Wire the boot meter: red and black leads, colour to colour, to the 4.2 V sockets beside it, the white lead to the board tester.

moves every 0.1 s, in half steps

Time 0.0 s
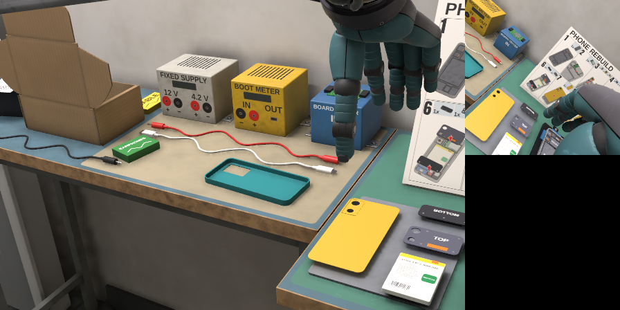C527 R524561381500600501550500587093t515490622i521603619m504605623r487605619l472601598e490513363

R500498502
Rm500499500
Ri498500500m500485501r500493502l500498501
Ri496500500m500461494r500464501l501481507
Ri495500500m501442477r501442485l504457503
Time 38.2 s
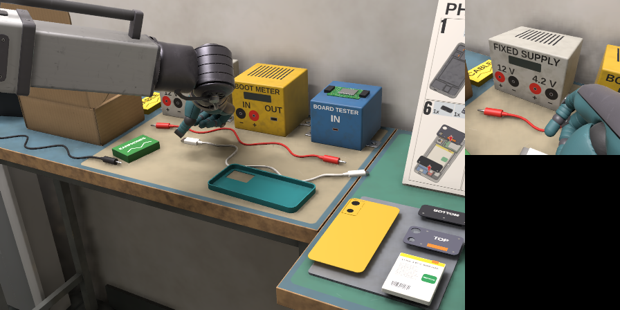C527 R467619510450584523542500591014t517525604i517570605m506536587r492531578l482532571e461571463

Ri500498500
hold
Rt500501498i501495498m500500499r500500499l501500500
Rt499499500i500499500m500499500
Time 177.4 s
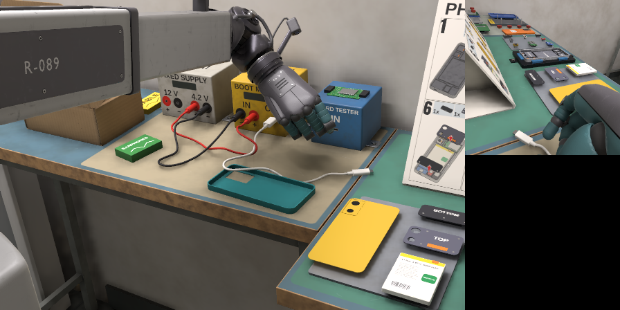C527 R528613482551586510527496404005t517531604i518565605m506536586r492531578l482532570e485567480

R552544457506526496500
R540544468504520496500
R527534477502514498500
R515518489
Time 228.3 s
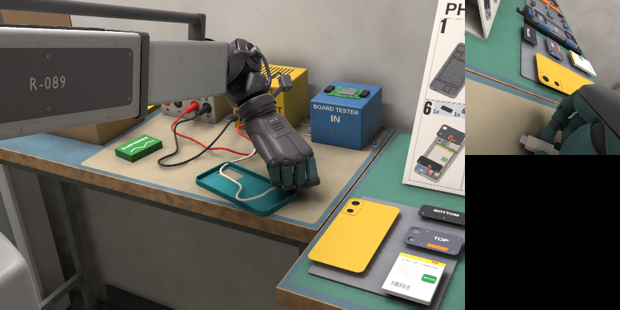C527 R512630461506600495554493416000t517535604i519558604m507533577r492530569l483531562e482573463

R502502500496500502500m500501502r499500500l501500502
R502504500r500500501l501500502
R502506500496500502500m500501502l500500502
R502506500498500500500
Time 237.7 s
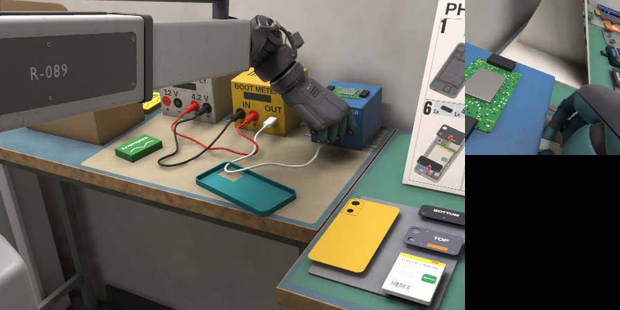C527 R532624496515595528578506438000t513539602i519558604m507533570r492529564l483531557e491569475

R503502514
R501502514
hold
hold
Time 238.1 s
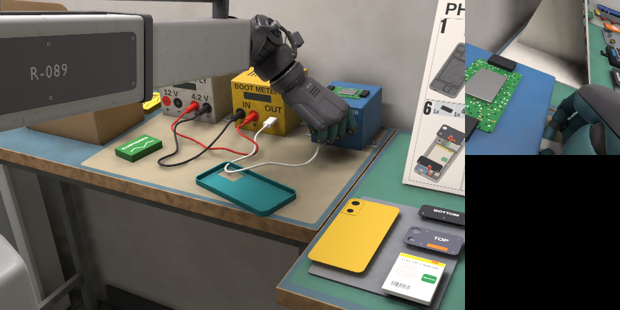C527 R532624496515595528578506438000t513540602i519559604m507533570r492529564l483531557e491569476

R499502510
R500502506
R500500504
R498500500
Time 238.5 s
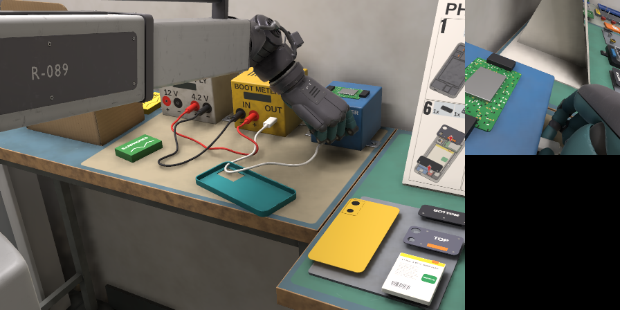C527 R532624496514595528579506438000t514539602i519559604m507533570r492529564l483531557e490569475

hold
hold
R500500500
R498498498
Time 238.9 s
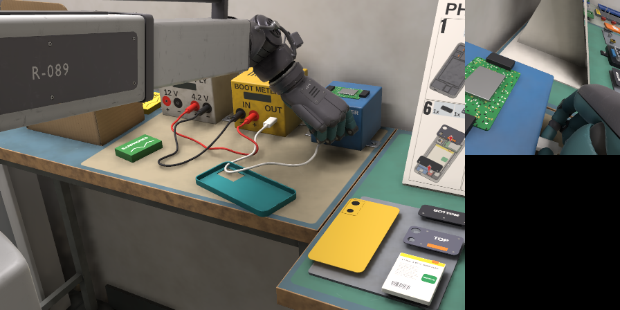C527 R532624496514595528579506439000t515539602i519559604m507533570r492529564l483531557e490569475

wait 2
Rt504517489i504480485l501500500
Rt501506497i501492496r500500499l501500500
Rt500500499i500501500r500500501l500500501
Rt500499500r499500500l500500501
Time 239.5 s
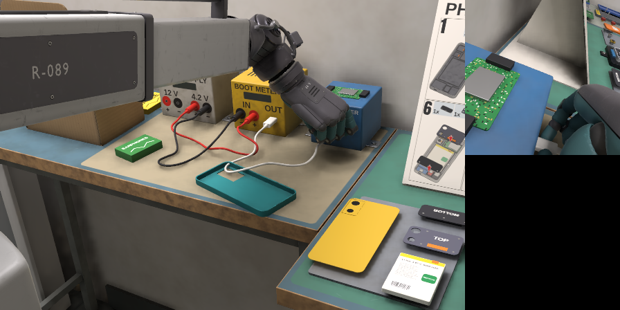C527 R532624496514595528579506439000t515538603i519560605m507533570r492529564l483531557e490569475

Rr499500500
Rt500499499i500500499r500500499
Rt501497500i500502500l501500500
Rt500492500i499506500m500500505r500500503l500500503
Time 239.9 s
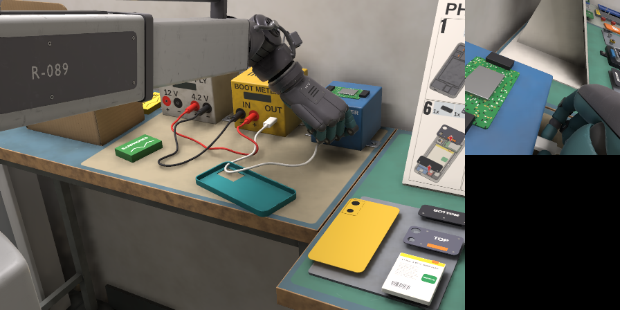C527 R532624496514595528579506439000t515537603i519562605m507533570r492529565l482531557e490569475

Rt502491501m500501510r499501506l500500505
Rt502495501i499503500m500501511l500501509
Rm499503510l500501505
Rt501501500i500499500m499503507r500501503
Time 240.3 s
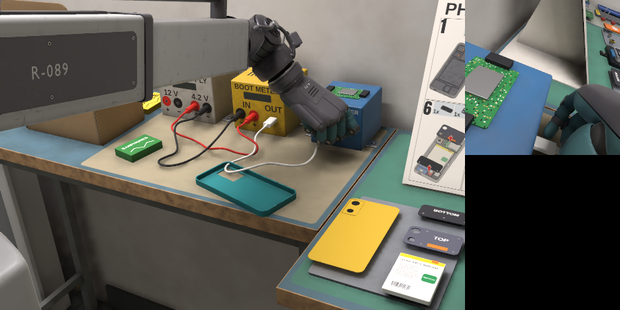C527 R532624496514595528579506439007t517529604i518567605m507534581r491530572l482531564e490569474

Rm500501503r500501503l500501502
Rm500501503r500501503l500501503
Rr500501503
R500498498r500501503l500501502
R495480490l500501502
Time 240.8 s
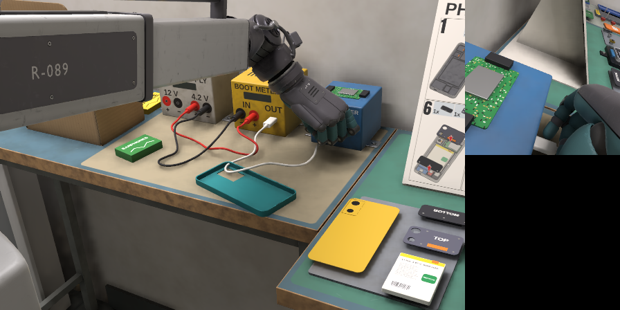C527 R532624496514595528579506439007t517530604i518566605m506536586r491531576l482532567e490569474

R489458477r500500502l500500504
R480440463
R474428455
R473424452
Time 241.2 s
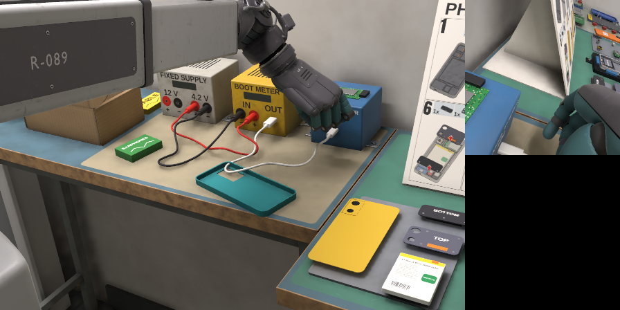C527 R527612489514595528579506439007t517530604i518566605m506536586r491531578l482532570e486558467

R474426455
R480440463
R485456475
R495476488
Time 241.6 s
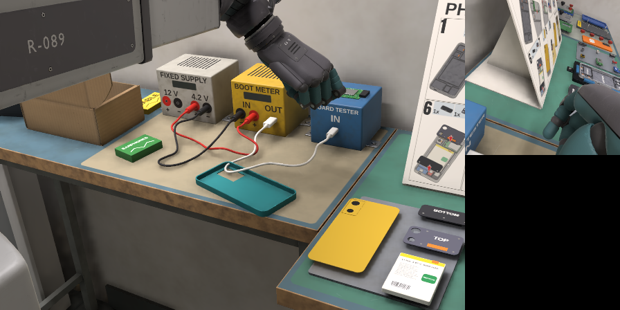C527 R523599481514595528579506439007t517530604i518566605m506536586r491531578l482532570e481547459

hold
hold
hold
hold
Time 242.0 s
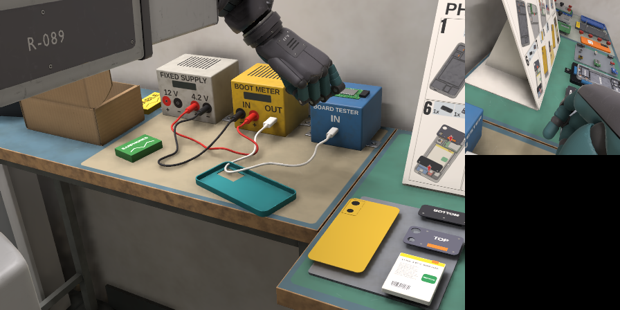C527 R522598480514595528579506439007t517530604i518566605m506536586r491531578l482532570e481546458

R500500500
hold
hold
hold
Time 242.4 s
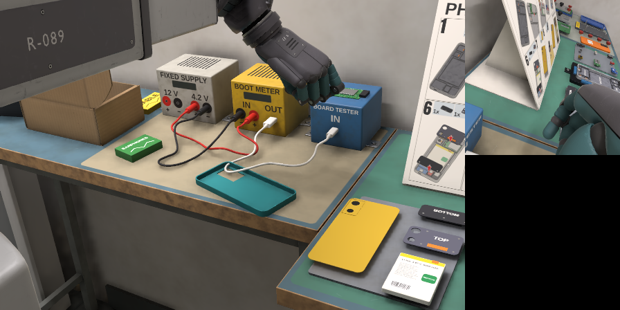C527 R522598480514595528579506439007t517530604i518566605m506536586r491531578l482532570e480546458

hold
hold
hold
hold
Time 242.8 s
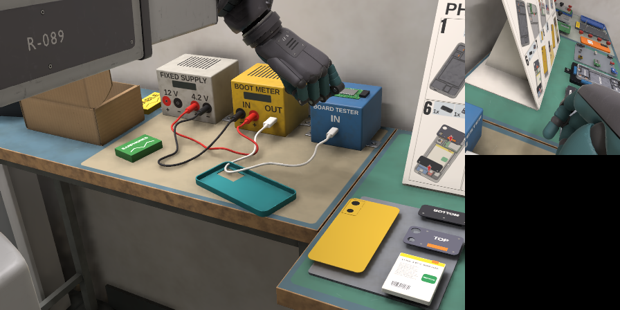C527 R522598480514595528579506439007t517530604i518566605m506536586r491531578l482532570e480546458

done
